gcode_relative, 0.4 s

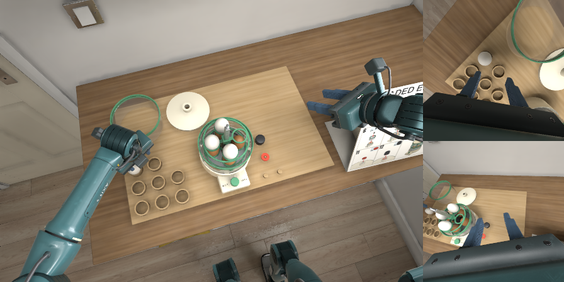R 518 -198 1158, 67 26 -70, 37 -93 0, 44. L 559 295 992, 13 8 -99, 55 -84 1, 55. Base. Camera 293 134 1682, 35 -8 -93, -28 -96 -2

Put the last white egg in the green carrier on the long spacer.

T2 G91 G1 X10.0 Y37.0 Z-30.4 A-1.5 B2.9 C5.4 S54.6
